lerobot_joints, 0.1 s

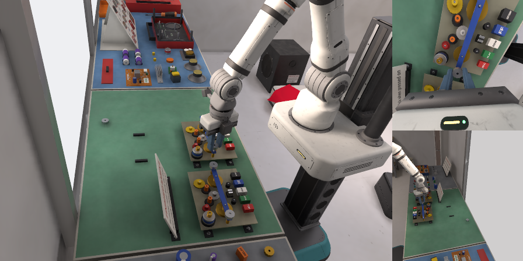R joints -4 22 128 0 30 -98, 459 24 79, -1 0 -100, -98 -21 1, 23. Torso joints 531. Base. Camera 852 659 730, -35 -69 -63, -92 37 10
{"j1.pos": -3.5, "j2.pos": 22.4, "j3.pos": 128.4, "j4.pos": -0.3, "j5.pos": 29.8, "j6.pos": -98.0, "grip.pos": 21, "t1.pos": 531.0, "forward.pos": 0.0, "left.pos": 0.0, "turn_left.pos": 0.0}

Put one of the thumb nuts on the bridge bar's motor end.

{"j1.pos": -3.5, "j2.pos": 23.0, "j3.pos": 128.4, "j4.pos": -0.4, "j5.pos": 29.1, "j6.pos": -98.0, "grip.pos": 0, "t1.pos": 531.0, "forward.pos": 0.0, "left.pos": 0.0, "turn_left.pos": 0.0}
